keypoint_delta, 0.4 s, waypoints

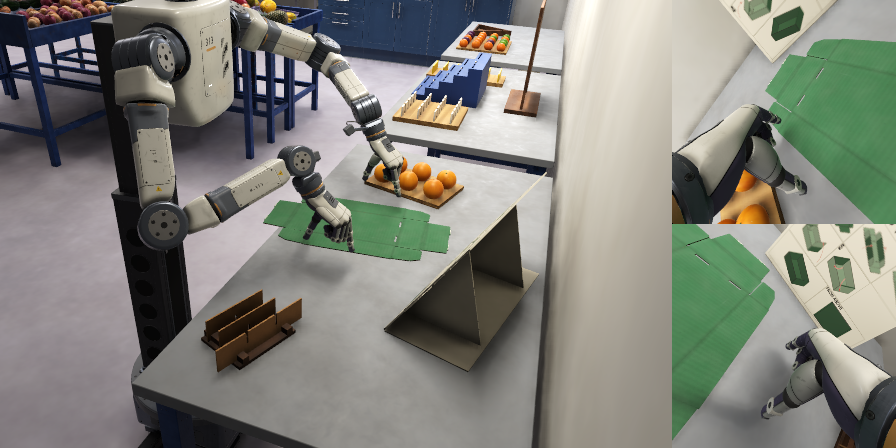R 13 706 1139, -11 99 3, 96 11 -24, 70, tips 15 -12 123, 15 102 125, 6 43 75, -10 40 66, -21 39 60. L 161 703 1453, -9 99 9, -79 -12 60, 72, tips 15 12 123, 15 -106 124, 6 -44 74, -10 -40 66, -22 -39 60. Base. Camera 1624, 2 50 87, 100 -4 0

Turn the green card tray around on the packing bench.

R496527555476487490477504508t501500500i500504498m500500500r500500500l500500500 L440515562488488520482504502t500500501i500499501m500500500r499500500l501500500 B500500500
